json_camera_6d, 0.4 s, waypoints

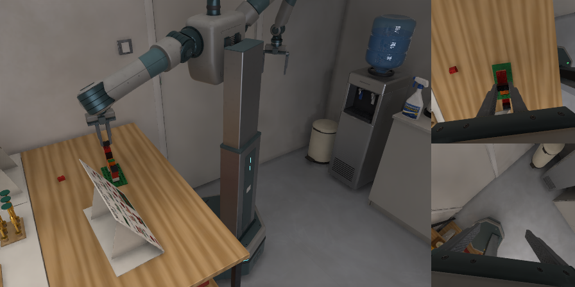R 364 -453 2048, 0 85 53, 96 14 -22, 128. L -541 -6 1607, 1 84 54, 88 -26 39, 30. Base. Camera 1030, 0 -85 -53
{"right": {"position": [0.364, -0.453, 2.048], "rotation": [0.263, -0.512, 0.817, 0.965, 0.141, -0.222], "gripper": 0.128}, "left": {"position": [-0.541, -0.006, 1.607], "rotation": [-0.470, -0.471, 0.746, 0.882, -0.256, 0.394], "gripper": 0.030}, "base": [0.000, 0.000, 0.000]}

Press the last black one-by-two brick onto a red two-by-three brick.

{"right": {"position": [0.364, -0.453, 2.048], "rotation": [0.263, -0.512, 0.817, 0.965, 0.141, -0.222], "gripper": 0.128}, "left": {"position": [-0.542, -0.001, 1.608], "rotation": [-0.469, -0.471, 0.747, 0.883, -0.254, 0.395], "gripper": 0.000}, "base": [0.000, 0.000, 0.000]}
